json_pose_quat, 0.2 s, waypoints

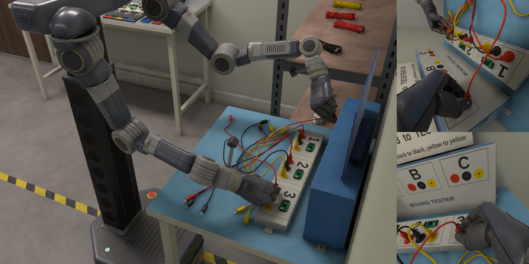R 621 -117 48, 23 73 -64, 96 -27 5, 0, tips 18 39 124, 16 59 126, 7 45 62, -10 43 56, -22 42 51. L 720 181 139, 68 10 -72, 12 96 25, 0, tips 22 -41 123, 16 -59 126, 7 -45 63, -10 -43 56, -22 -42 51. Base. Camera 851 -964 896, -39 70 -59, 89 45 -5
{"right": {"position": [0.621, -0.117, 0.048], "rotation": [0.239, -0.716, -0.555, -0.349], "gripper": 0.000, "thumb": [0.018, 0.039, 0.124], "index": [0.016, 0.059, 0.126], "middle": [0.007, 0.045, 0.062], "ring": [-0.010, 0.043, 0.056], "little": [-0.022, 0.042, 0.051]}, "left": {"position": [0.720, 0.181, 0.139], "rotation": [0.361, 0.100, 0.922, 0.096], "gripper": 0.000, "thumb": [0.022, -0.041, 0.123], "index": [0.016, -0.059, 0.126], "middle": [0.007, -0.045, 0.063], "ring": [-0.010, -0.043, 0.056], "little": [-0.022, -0.042, 0.051]}, "base": [0.000, 0.000, 0.000]}

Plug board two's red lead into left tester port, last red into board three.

{"right": {"position": [0.618, -0.115, 0.035], "rotation": [0.244, -0.719, -0.557, -0.337], "thumb": [0.019, 0.072, 0.107], "index": [0.024, 0.022, 0.105], "middle": [0.007, 0.045, 0.063], "ring": [-0.010, 0.044, 0.056]}, "left": {"position": [0.730, 0.187, 0.142], "rotation": [0.368, 0.092, 0.920, 0.100], "thumb": [0.022, -0.077, 0.103], "index": [0.025, -0.018, 0.101], "middle": [0.007, -0.046, 0.063], "little": [-0.021, -0.042, 0.051]}}
